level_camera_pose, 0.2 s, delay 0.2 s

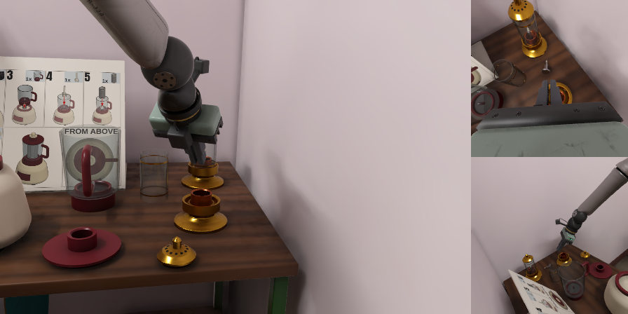R -58 235 778, 17 79 58, 96 0 -28, 4. Camera 1106, 2 29 96, 100 -5 0
R486559445517579558596500472004

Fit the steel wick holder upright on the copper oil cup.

R487565455518584551594500466029
